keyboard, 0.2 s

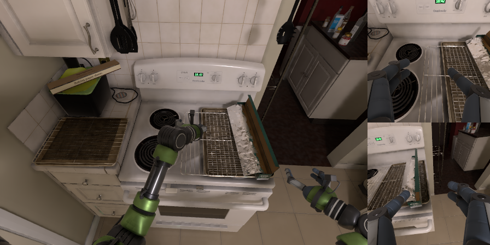R 429 627 320, 8 42 90, 100 0 -9, 76, tips 0 -47 146, 12 46 147, -12 46 147. L 28 627 555, -2 57 82, 99 11 -5, 75, tips 0 47 145, 12 -46 147, -12 -46 147. Camera 850, 0 74 67, 100 0 0

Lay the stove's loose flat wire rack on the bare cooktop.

R> f18 L> f18
